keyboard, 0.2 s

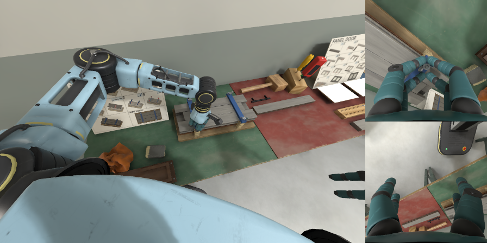R 438 328 6, 0 100 0, -96 0 27, 112, tips 19 -66 131, 19 66 131, -19 66 131, -19 -66 131. L 74 500 290, 0 100 0, -64 0 -77, 0, tips 19 9 129, 19 -7 129, -19 -8 129, -19 7 129. Base. Head 16 58. Camera 619, 0 85 53, 100 0 0

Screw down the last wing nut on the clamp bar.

L> a1 e17 thumb 0 -11 -5 index 0 15 -8 middle 0 14 -8 ring 0 -14 -8
